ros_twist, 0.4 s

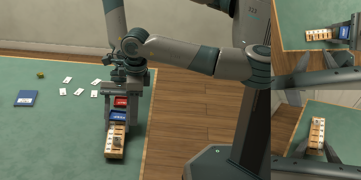R 658 -212 832, 46 42 -78, 67 -75 0, 60. L 675 -116 953, 0 -1 -100, -71 -70 1, 50. Camera 1380 563 1706, -60 -57 -56, -70 71 3

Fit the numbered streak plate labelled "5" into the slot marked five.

right_twist: {linear: {x: 0.017, y: -0.114, z: 0.029}, angular: {x: -0.01, y: 0.01, z: -0.70}}
right_gripper: {position: 0.050}
left_twist: {linear: {x: -0.001, y: 0.000, z: 0.000}, angular: {x: 0.00, y: 0.00, z: 0.00}}
left_gripper: {position: 0.050}
